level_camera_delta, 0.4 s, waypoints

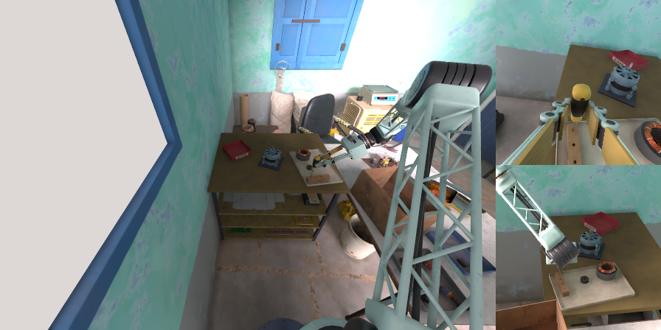R 426 673 794, -79 62 4, 4 -1 100, 32. Base. Camera 837, 0 66 75, 100 0 0

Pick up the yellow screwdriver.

R500502500501500499536 B500500500
